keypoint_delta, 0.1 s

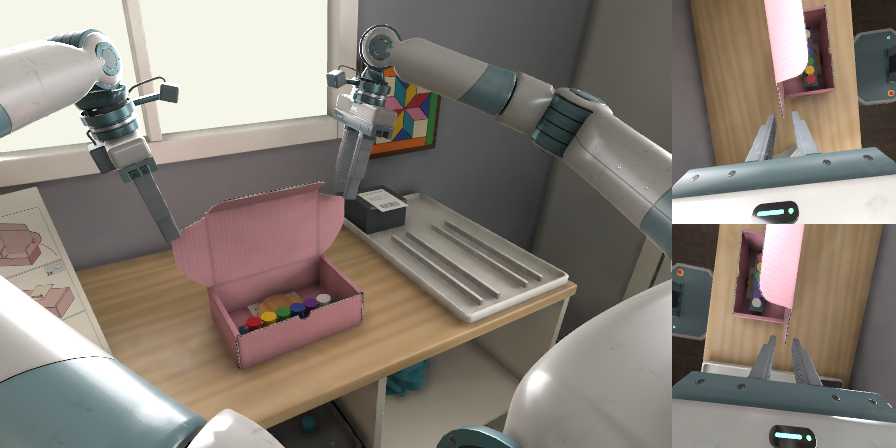R 21 329 790, -22 97 -10, -51 -3 86, 29. L -261 328 624, 20 97 15, 51 3 -86, 30. Base. Camera 534, 1 46 89, 100 -1 0

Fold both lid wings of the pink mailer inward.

R492532497498500505503501495 L507531505498501504504501494 B500500500
